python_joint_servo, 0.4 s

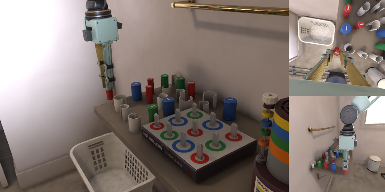R joints -8 56 76 0 48 7, 965 128 93, 1 0 -100, 1 -100 0, 27. Torso joints 153. Camera 635 -748 439, 44 80 -41, 86 -51 -7
arm.servo_j([-0.136, 0.971, 1.329, -0.001, 0.836, 0.123])
arm.gripper.move(0.027)
torso.move(0.153)

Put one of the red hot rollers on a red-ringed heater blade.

arm.servo_j([-0.065, 0.916, 1.306, 0.000, 0.923, -0.008])
arm.gripper.move(0.000)
